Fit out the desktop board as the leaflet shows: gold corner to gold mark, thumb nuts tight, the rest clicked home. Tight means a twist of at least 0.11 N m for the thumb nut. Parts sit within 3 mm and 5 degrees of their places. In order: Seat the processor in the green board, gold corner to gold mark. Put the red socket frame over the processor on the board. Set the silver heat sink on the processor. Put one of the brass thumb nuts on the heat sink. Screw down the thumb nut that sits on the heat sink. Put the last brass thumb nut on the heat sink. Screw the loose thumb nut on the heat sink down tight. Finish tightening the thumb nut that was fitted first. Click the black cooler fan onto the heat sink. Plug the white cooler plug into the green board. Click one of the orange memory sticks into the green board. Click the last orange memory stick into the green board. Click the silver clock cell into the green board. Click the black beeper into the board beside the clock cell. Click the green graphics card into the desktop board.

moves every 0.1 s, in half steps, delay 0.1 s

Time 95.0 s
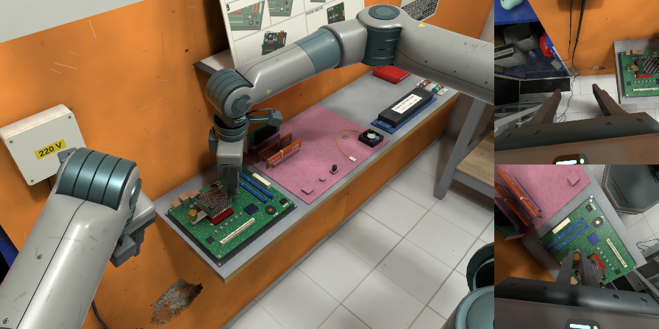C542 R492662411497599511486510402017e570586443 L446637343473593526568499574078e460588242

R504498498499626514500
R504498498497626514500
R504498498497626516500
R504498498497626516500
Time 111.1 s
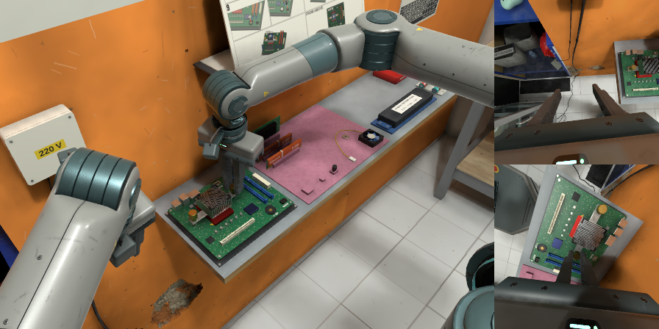C542 R492662411499599511418493557017e569588442 L446637343473593526568499574078e460589242

R500498498499626520500
R500498498499626520500
R500498498501626518500
R500498498501626516500
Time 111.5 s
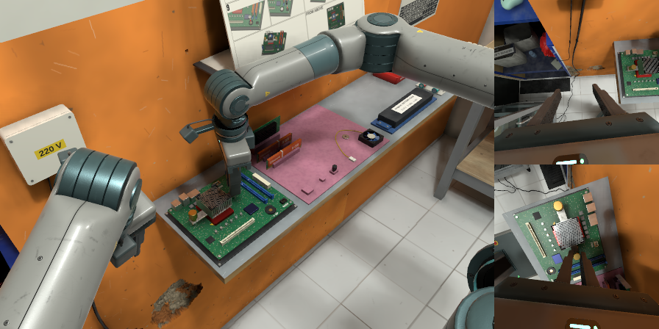C542 R492662411498599511482489598017e570590443 L446637342473593526568499574078e460589242

R500498498501626516500
R502498498499626516500
R502498498499626516500e498506498
R502498498499626516500
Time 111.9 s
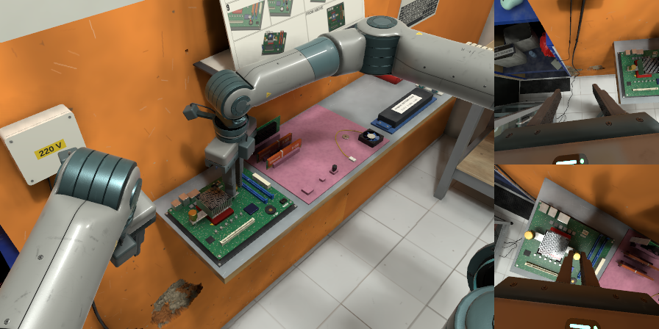C542 R492662411498599511548491587017e570592443 L446637343473593526568499574078e460589242

R502498498499626514500
R502498498497626514500
R502498498497626516500
R502498498497626516500
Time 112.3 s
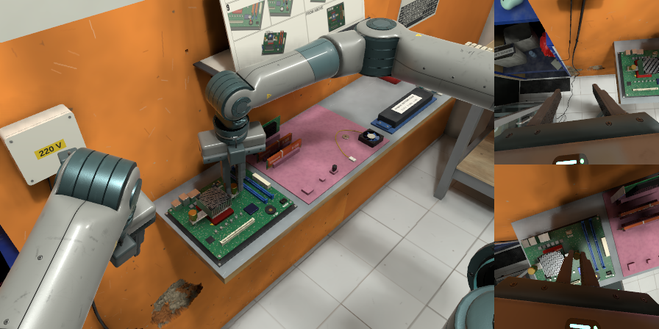C542 R492662411498599512598500519017e570593443 L446637342473593526568499574078e460589242

R502498498497626518500
R502498498497618518500
R502498498499582514500
R502498498499542510500
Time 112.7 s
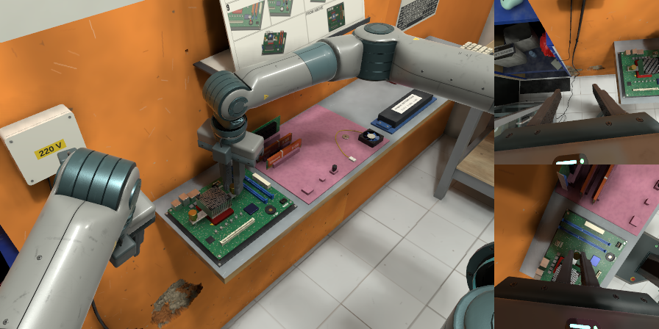C542 R492663411499599512584507446017e569595442 L446637343473593526568499574078e460589242

hold
hold
hold
R502498498502458498510
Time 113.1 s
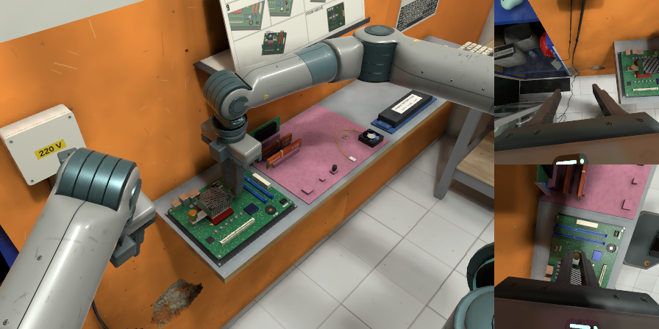C542 R492662411499599511573508432017e569596442 L446637342473593526568499574078e460589242

R502498498502414494508
R502498498505382490500
R502498502505374488500
R502496502503374486500
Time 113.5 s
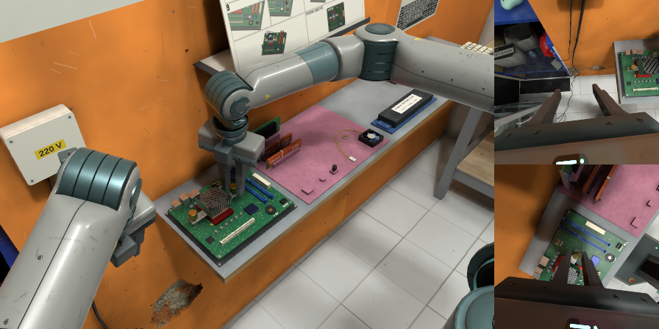C542 R492663411498599511594506466025e570595443 L446637343473593526568499574078e460589242

R502498500503374486500
R504498500503376486500
R504498500503374486500
R504496500503374486500
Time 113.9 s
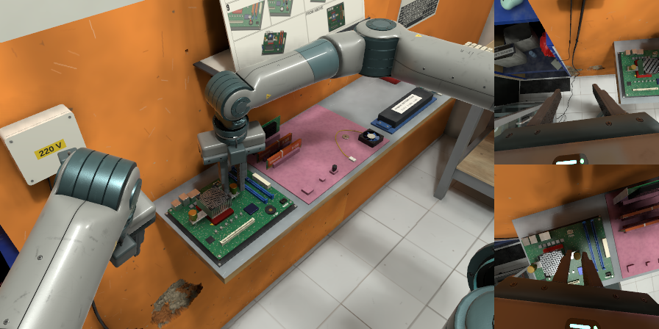C542 R492663411497599512591497541025e570592443 L446637343473593526568499574078e460589242

R502498500503374486500
R502498500503374486500
R502498500505374484500
R502498500505374484500
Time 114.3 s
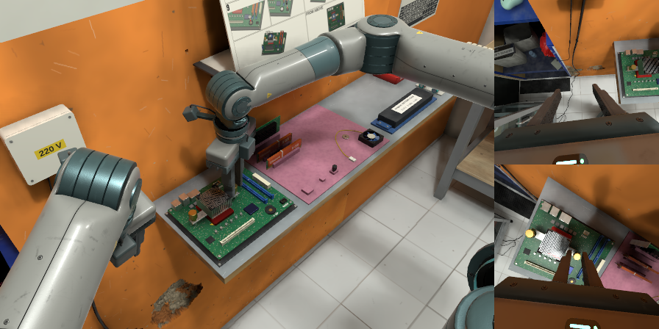C542 R492663411497599512536490593025e570591443 L446637343473593526568499574078e460589242

R502498498503374486500
R504498498503376486500
R504498500503376486500
R504498500503374484500
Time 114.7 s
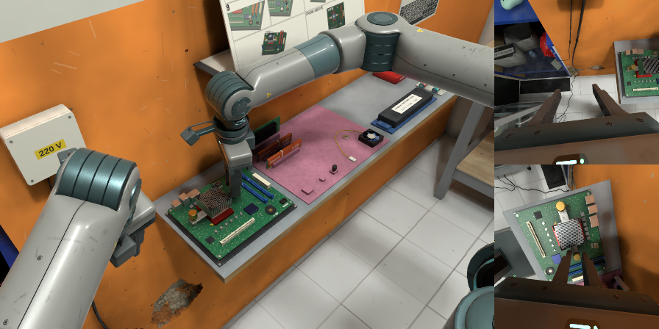C542 R492663411497599512460488591025e570589443 L446637342473593526568499574078e460589242

R502498500503374484500
R502498500503374484500
R502498500503374486500
R504498500503374486500
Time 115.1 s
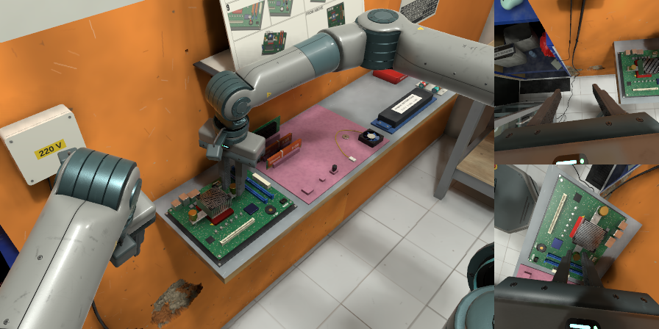C542 R492663411497599512407493537025e570588443 L446637343473593526568499574078e460589242

R504498498503374484500
R504498498505374484500
R502498498505374484500
R502498500503376486500
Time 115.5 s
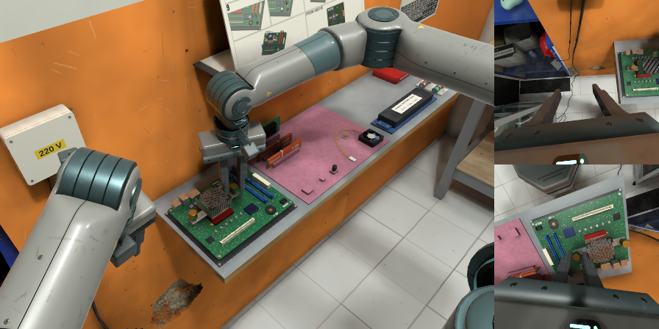C542 R492663411497599512408502462025e569587443 L446637343473593526568499574078e460589242

R502496500503376486500
R504496500503376484500
R504496500503374484500
R502498500503374484500
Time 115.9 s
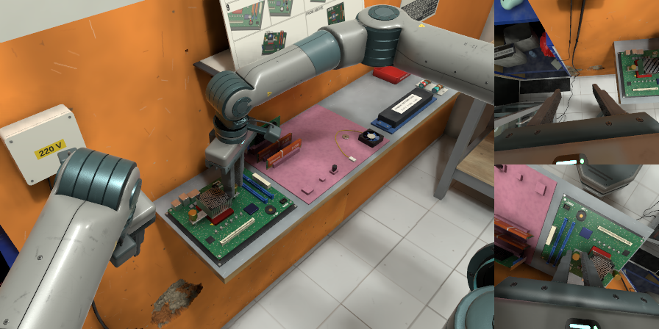C542 R492662411497599512461510409025e570586443 L446637343473593526568499574078e460589242

R502498500503380486500
R502498500503416490500
R502498500502458496500
hold
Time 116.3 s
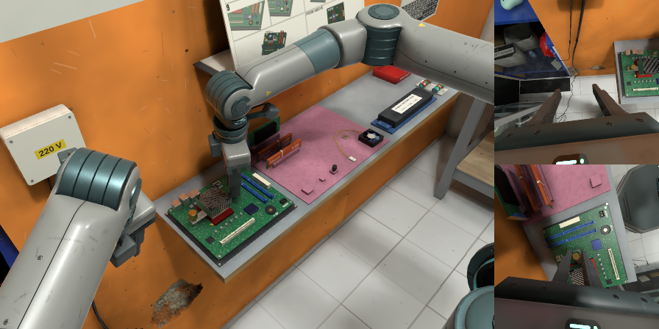C542 R492662411498599512530512405025e569586442 L446637343473593526568499574078e460589242

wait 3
R504498500
hold
hold
R504498500498544506475
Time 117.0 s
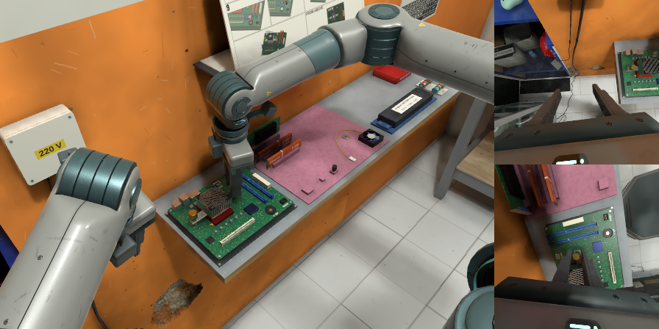C542 R492662411497599512535512407025e569585442 L446637343473593526568499574078e460589242

R504498500497588510500
R504498500497618514500
R504498500497626516500
R504498500499628516500
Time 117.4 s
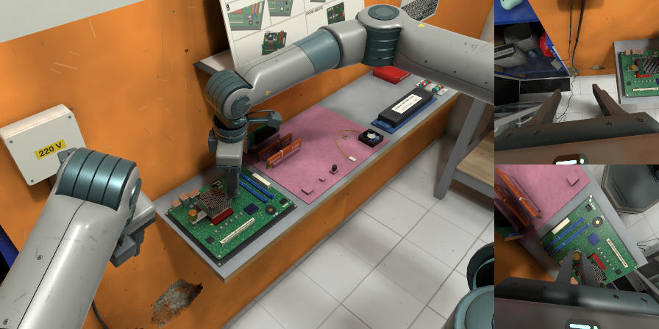C542 R492662411498599511485511402017e570586443 L446637343473593526568499574078e460589242

R504498500499630516500
R504498500499630514500
R504498500499630514500
R504498500499630514500
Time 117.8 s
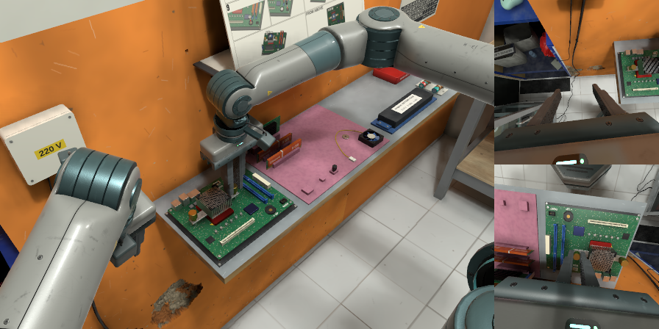C542 R492662411497599511419504441016e570587443 L446637343473593526568499574078e460589242

R504498500499630516500
R502498500497630516500e496500496
R502498500497630518500
R502498498497632520500
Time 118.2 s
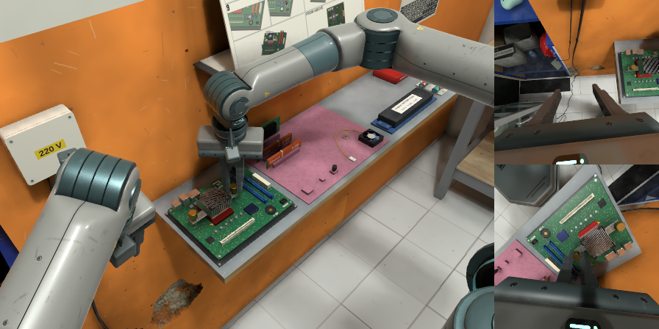C542 R492663411499599512401497515016e569587442 L446637342473593526567499574078e460589242

R502498498498632522500
R502498500499632520500
R502498500497630520500
R502498500499630518500
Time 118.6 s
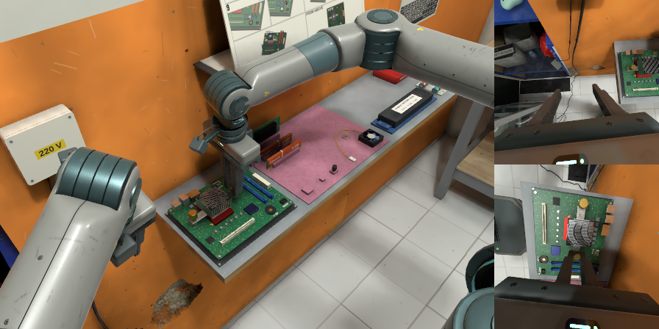C542 R492663411499599511442490581017e569588442 L446637343473593526568499574078e460589242

R502498500499632520500
R502498500501632518500
R504500500501632518500
R504500500501630516500
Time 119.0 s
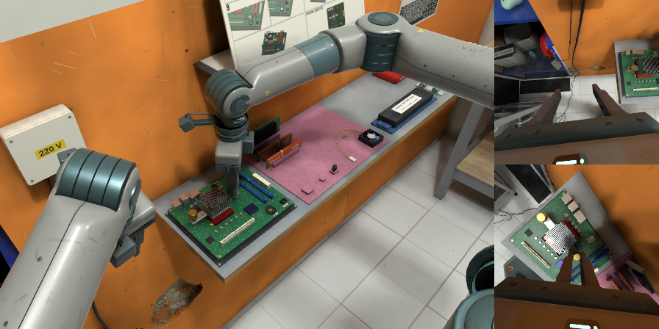C542 R492662411498599510517490598017e570589443 L446637342473593526568499574078e460589242

R504500500501632516500
R502500500499630514500
R502500500499630514500
R502500500499632514500
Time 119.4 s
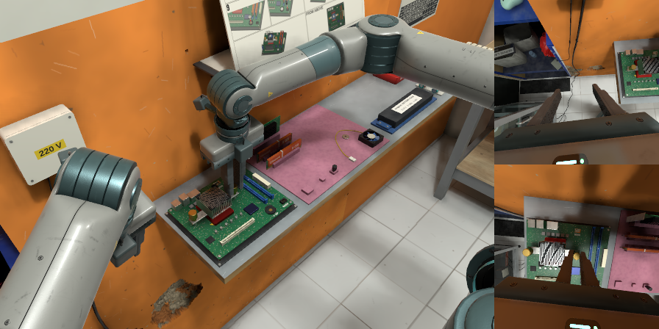C542 R492662411497599511582497557017e570591444 L446637343473593526568499574078e460589242

R504500500499624514500
R504500500497586510500
R502500500498546506500
hold
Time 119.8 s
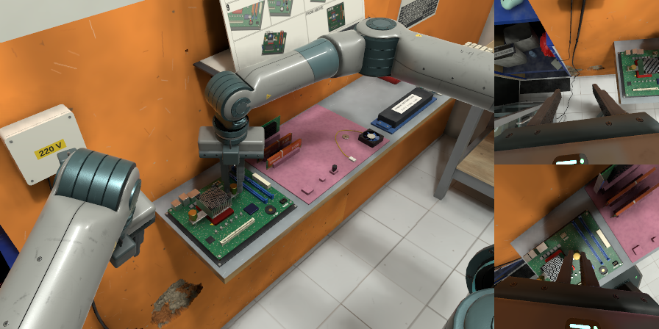C542 R492662411498599512600503496017e570592443 L446637342473593526567499574078e460589242

hold
hold
R502498500500500502510
R502498500500500502509
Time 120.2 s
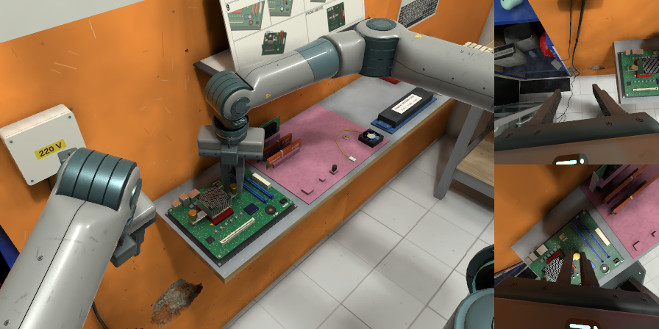C542 R492662411498599512600503492019e569593443 L446637343473593526568499574078e460589242

R504498500500494500500
R504498500500458496500
R504498500503418492500
R502498500503390488500
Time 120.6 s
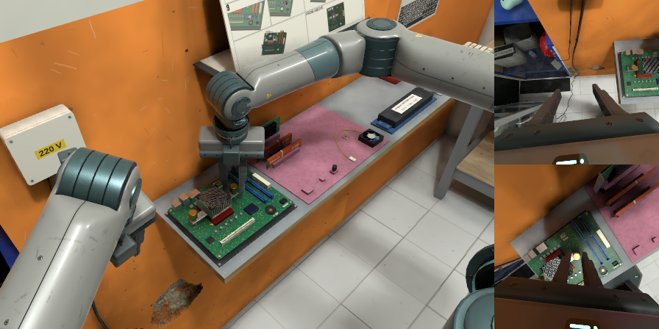C542 R492663411498599512600502506025e570592443 L446637343473593526568499574078e460589242

R502498500503382486500
R502498500503380486500
R502498500503378486500
R504498500503378486500
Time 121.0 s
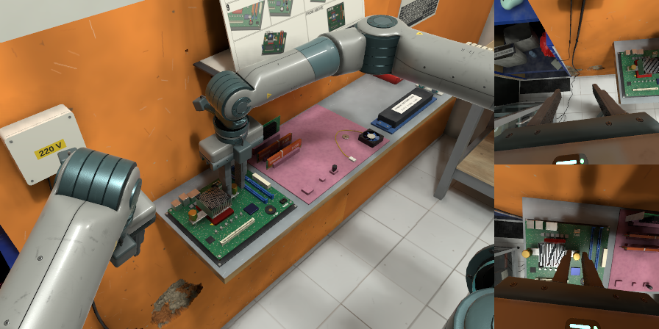C542 R492663411497599512571494570025e570591443 L446637343473593526568499574078e460589242

R504496500503378486500
R502496498503378486500
R502494498503384486500
R502478496503420490500
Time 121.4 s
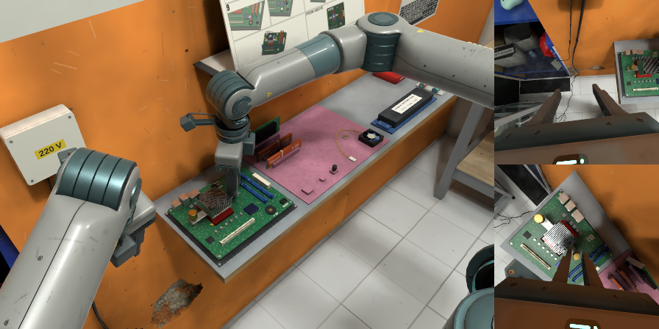C542 R492662411497599512504489599025e570590443 L446637343473593526568499574078e460589242

R500458494500460496500
R487444481498488498500
R469444464494498500500
R444460444490500497500
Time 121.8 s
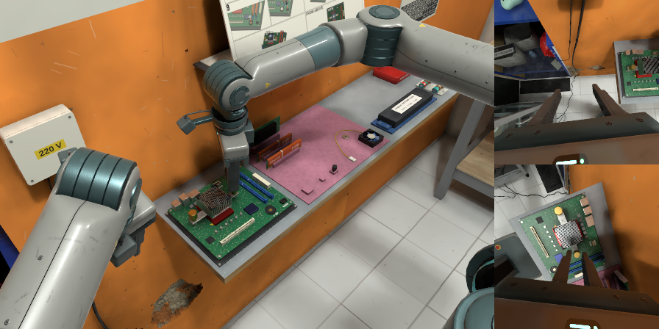C542 R491656409498599511477489597025e569586442 L446637343473593526568499574078e460589242

R425482430488500497500
R415498422488500497500
R417508424488500499500
R442524446492502499500
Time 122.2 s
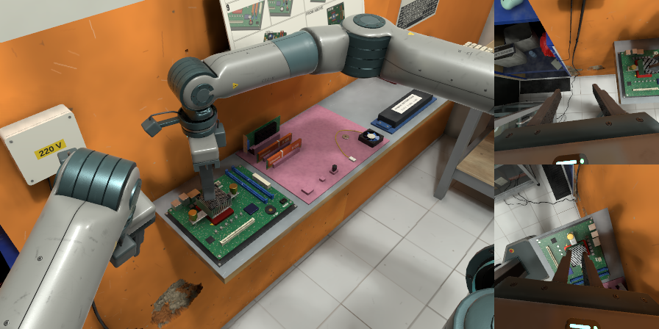C542 R477653397500600504477496597025e558585429 L445637342473593526567499574078e460589242

R468538470494502502500
R489542489
R498536498498500502500
R502528500
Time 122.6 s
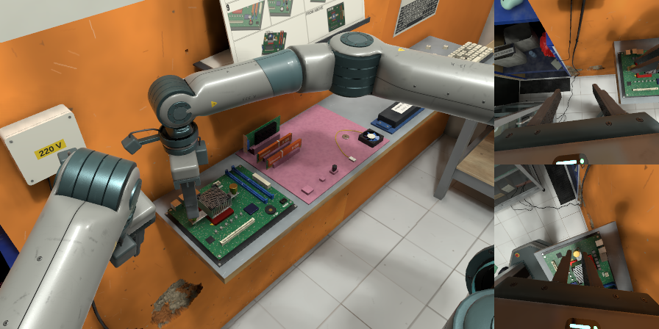C542 R471659391500600500477500597025e552590420 L446637343473593526568499574078e460589242

R502522500
R504514498
hold
R504500500
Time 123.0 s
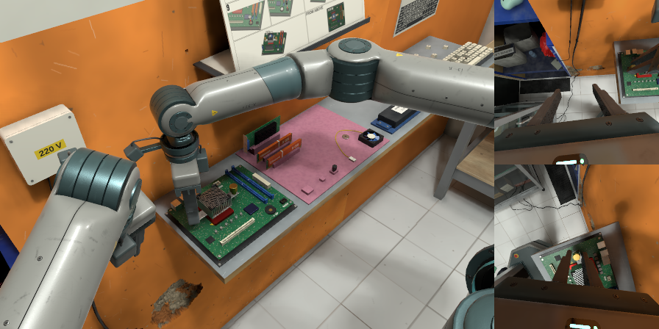C542 R471663391500600500477500597025e552592420 L446637342473593526568499574078e460589242

hold
hold
R502498500500500500475
hold
hold
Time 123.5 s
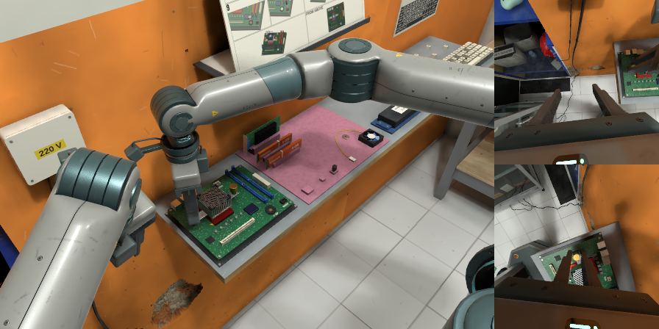C542 R471663391500600500477500597017e552593420 L446637343473593526568499574078e460589242

hold
R504498500500516500500
R504498500500542500500
R504498500500568500500
R502498500500582500500
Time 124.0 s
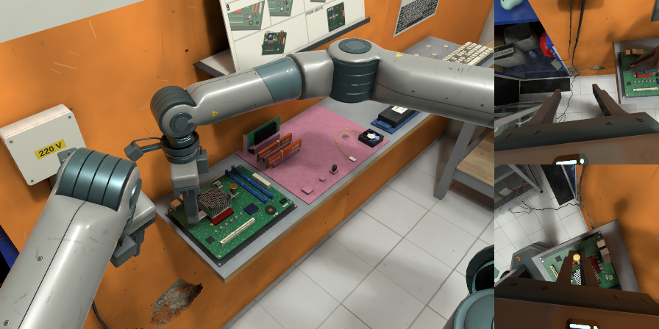C542 R471663391500600500486500599016e552593420 L446637343473593526568499574078e460589242

R502496500500586500500
R502496500500586500500
R502496500500586500500
R502496500502588500500
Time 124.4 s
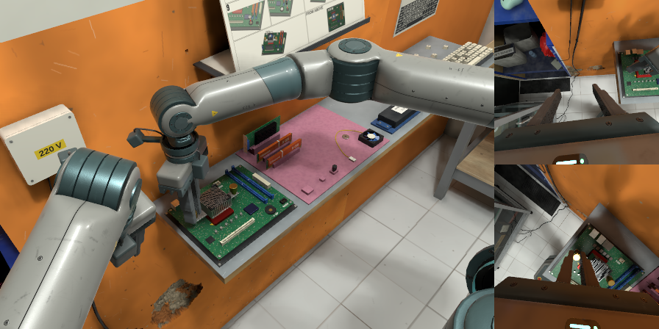C542 R471663391500600500534500594016e552592419 L446637343473593526568499574078e460589242

R504496500502588502500
R504496500500588502500
R504496500500586500500
R504498500500586500500
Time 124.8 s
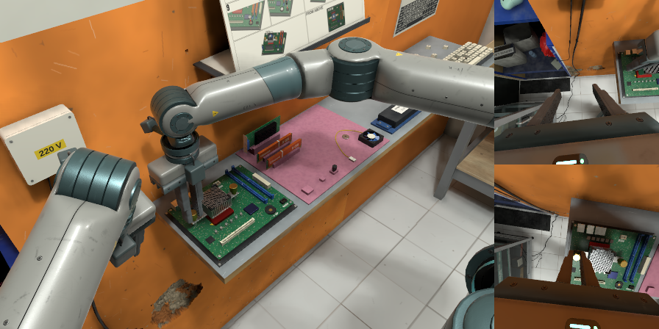C542 R471663391500600500577500564016e552592420 L446637343473593526568499574078e460589242

R504498498500570500500
R504498498500544500500
hold
hold
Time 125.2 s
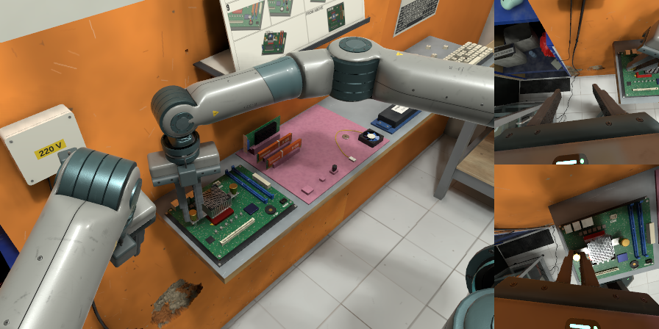C542 R471663391500600500596500527017e552592420 L446637343473593526568499574078e460589242

hold
R502498500500502500510
R502498500500502500509
R504494500
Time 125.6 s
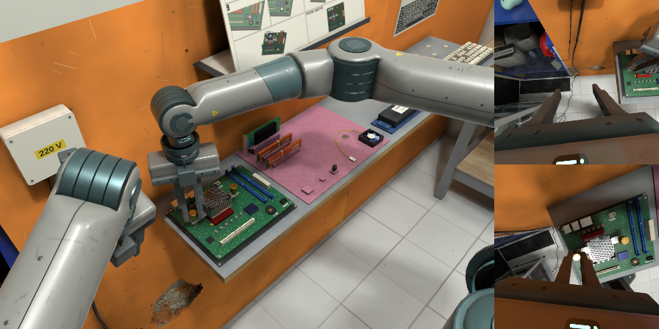C542 R471663391500600500597500525026e552592420 L446637343473593526568499574078e460589242

R504476500
R508456499
R535454490502496502500
R570468481504492502500
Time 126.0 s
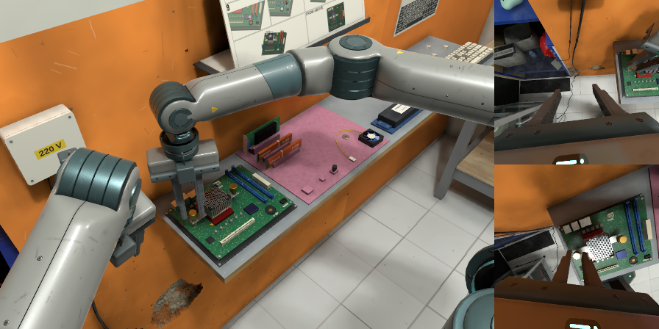C542 R471660391500600500597500524025e552590420 L446637343473593526568499574078e460589242

R604484481506490502500
R623494491506488502500
R627500515506488502500
R626504537506488502500
